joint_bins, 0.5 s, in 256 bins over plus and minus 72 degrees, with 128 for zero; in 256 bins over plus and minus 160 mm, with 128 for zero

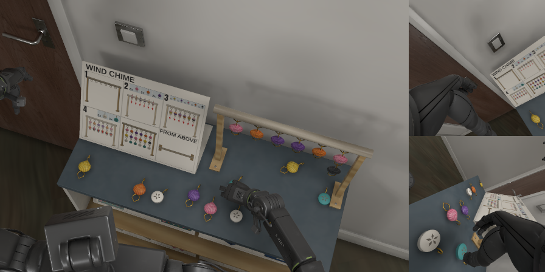R joints 2 73 -24 117 -93 36 115, 431 -270 852, 40 -2 -92, 20 98 7, 43, tips 13 11 105, 20 67 105, 5 67 105, -8 34 55, -18 33 50. L joints -9 124 33 107 108 -66 36, 477 308 1238, 0 0 -100, -100 0 0, 81, tips 13 10 103, 18 -89 104, 3 -90 105, -11 -90 102, -24 -88 86. Torso joints 722. Base. Camera -169 -264 2455, 44 7 -90, 15 -99 0

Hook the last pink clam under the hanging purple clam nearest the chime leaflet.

148 104 111 116 124 162 145 136 128 128 128 128 128 128 128 128 128 128 128 128 128 128 128 128 128 128 128 128 128 128 255 128 128 128 128 128 128 128 128 128 128 128 128 128 128 128 128 128 128 128
